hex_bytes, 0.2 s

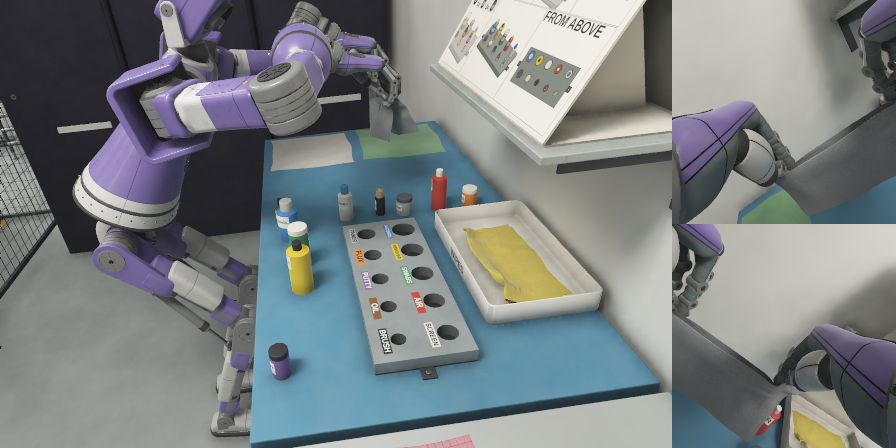R 74 338 1080, 34 94 5, 93 -34 12, 0, tips 9 63 118, 22 55 124, 4 75 124, -13 65 122. L 71 332 1240, 34 94 0, -94 34 0, 0, tips 7 -46 121, 19 -47 125, 4 -61 124, -12 -51 122. Base. Camera 597, -4 52 85, 100 8 0

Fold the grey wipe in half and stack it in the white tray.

800800800800800800FFF800800800800800800800800800800800800800800800800800800FFF8008008008008008008008008008008008007FA76A800
